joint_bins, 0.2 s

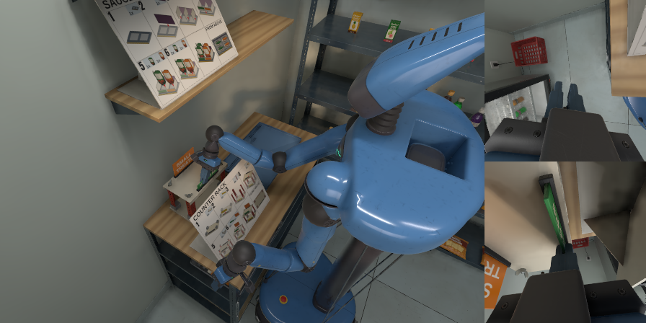R joints -28 46 77 23 -108 129, 590 146 1039, 2 42 -91, -100 3 0, 3. L joints 48 -9 144 -1 -110 -69, 296 462 957, 28 32 -90, -28 -87 -40, 12. Torso joints 660. Base. Camera 52 727 1984, 35 -59 -73, -85 -53 2

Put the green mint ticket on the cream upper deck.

128 129 128 128 126 129 37 128 128 128 128 128 128 33 128 128 128 128
